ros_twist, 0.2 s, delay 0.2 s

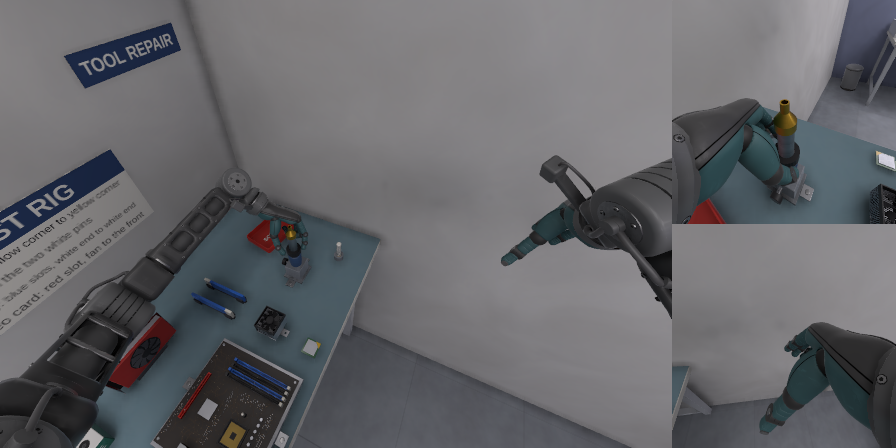R 638 -37 1162, -1 29 -96, 96 -27 -9, 96, tips 15 -12 123, 21 106 124, 4 106 125, -13 107 122. L 518 411 921, -29 -42 -86, -83 55 1, 25, tips 15 -19 124, 15 -75 126, 6 -43 74, -10 -40 66. Base. Camera 223 47 1527, 53 40 -75, 60 -80 0

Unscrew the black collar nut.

right_twist: {linear: {x: 0.000, y: 0.000, z: 0.000}, angular: {x: 0.00, y: 0.00, z: 0.00}}
right_gripper: {position: 0.096}
right_thumb: {thumb_x: 0.000, thumb_y: 0.000, thumb_z: 0.000}
right_index: {index_x: 0.000, index_y: 0.000, index_z: 0.000}
right_middle: {middle_x: 0.000, middle_y: 0.000, middle_z: 0.000}
right_ring: {ring_x: 0.000, ring_y: 0.000, ring_z: 0.000}
left_twist: {linear: {x: 0.002, y: 0.004, z: 0.003}, angular: {x: -0.01, y: -0.03, z: -1.20}}
left_gripper: {position: 0.019}
left_thumb: {thumb_x: 0.001, thumb_y: -0.007, thumb_z: -0.002}
left_index: {index_x: 0.005, index_y: 0.011, index_z: -0.007}
left_middle: {middle_x: 0.000, middle_y: 0.000, middle_z: 0.000}
left_ring: {ring_x: 0.000, ring_y: 0.000, ring_z: 0.000}
cmd_vel: {linear: {x: 0.000, y: 0.000}, angular: {z: 0.00}}
